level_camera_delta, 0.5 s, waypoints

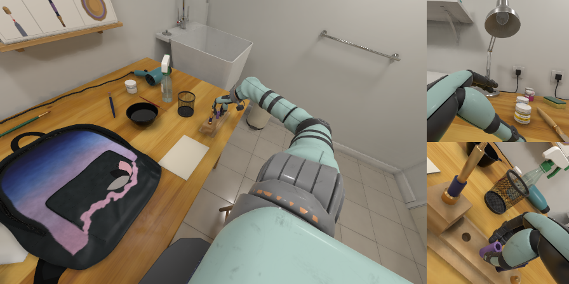R 113 484 594, 0 100 0, -90 0 44, 12, tips 13 26 105, 20 52 105, 5 51 106. L -457 414 -309, -30 43 85, 91 41 11, 81, tips 13 10 103, 18 -89 104, 3 -89 105. Base. Head -55 43. Camera 533, 14 76 64, 98 -18 0

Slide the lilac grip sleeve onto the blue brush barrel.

R500500500500500500488t501511497i499495499m500494498 L500500500 B500500500 E500500
